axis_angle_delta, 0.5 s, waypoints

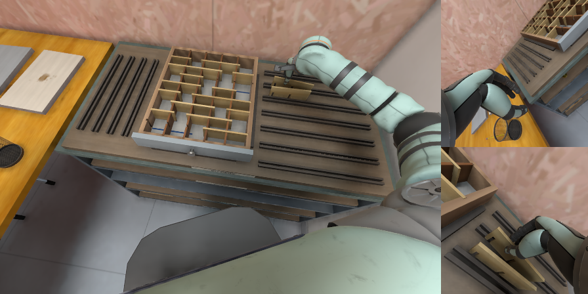R 559 -404 81, 0 0 -100, 90 -43 0, 0, tips 13 33 105, 18 46 106, 2 46 105. L 403 389 228, 0 0 -100, -90 43 0, 25, tips 13 -20 104, 18 -58 105, 3 -58 105. Base. Camera 124 -19 587, 42 -15 -89, -27 -96 4

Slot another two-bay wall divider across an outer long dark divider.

right position: 0.8 3.0 7.5; rotation: -0.07 -0.22 0.97 2.5; gripper: 0.0; thumb: 0.2 2.0 -0.8; index: -0.2 -1.2 -0.5; middle: 0.1 -0.8 -0.4
left position: 0.0 0.0 0.0; rotation: -0.84 0.55 -0.05 0.1; gripper: 2.6; thumb: 0.0 0.0 0.0; index: 0.0 0.0 0.0; middle: 0.0 0.0 0.0
base: 0.0 0.0 0.0
